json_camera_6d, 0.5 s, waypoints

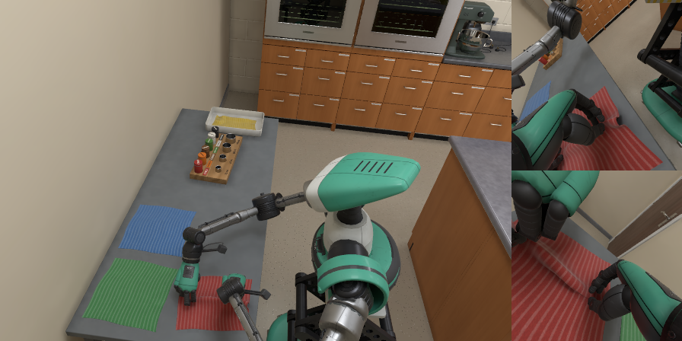R -219 439 1316, -8 79 60, -10 60 -80, 8, tips 16 34 123, 23 53 124, 6 62 124, -10 43 56, -22 42 51. L -60 433 1289, -7 78 62, -9 61 -78, 0, tips 16 -41 123, 23 -56 125, 7 -55 124, -10 -43 56, -22 -42 51. Base. Camera 1190, 7 -78 -62
{"right": {"position": [-0.219, 0.439, 1.316], "rotation": [0.992, 0.123, -0.031, -0.099, 0.596, -0.797], "gripper": 0.008, "thumb": [0.016, 0.034, 0.123], "index": [0.023, 0.053, 0.124], "middle": [0.006, 0.062, 0.124], "ring": [-0.010, 0.043, 0.056], "little": [-0.022, 0.042, 0.051]}, "left": {"position": [-0.060, 0.433, 1.289], "rotation": [0.994, 0.108, -0.032, -0.093, 0.614, -0.784], "gripper": 0.000, "thumb": [0.016, -0.041, 0.123], "index": [0.023, -0.056, 0.125], "middle": [0.007, -0.055, 0.124], "ring": [-0.010, -0.043, 0.056], "little": [-0.022, -0.042, 0.051]}, "base": [0.000, 0.000, 0.000]}

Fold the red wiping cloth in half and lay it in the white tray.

{"right": {"position": [-0.219, 0.442, 1.317], "rotation": [0.992, 0.121, -0.031, -0.098, 0.595, -0.798], "gripper": 0.000, "thumb": [0.016, 0.042, 0.121], "index": [0.022, 0.048, 0.123], "middle": [0.006, 0.057, 0.123], "ring": [-0.010, 0.043, 0.056], "little": [-0.021, 0.042, 0.051]}, "left": {"position": [-0.060, 0.433, 1.289], "rotation": [0.994, 0.108, -0.033, -0.093, 0.615, -0.783], "gripper": 0.000, "thumb": [0.016, -0.048, 0.121], "index": [0.023, -0.051, 0.123], "middle": [0.006, -0.051, 0.122], "ring": [-0.010, -0.042, 0.056], "little": [-0.022, -0.042, 0.051]}, "base": [0.000, 0.000, 0.000]}
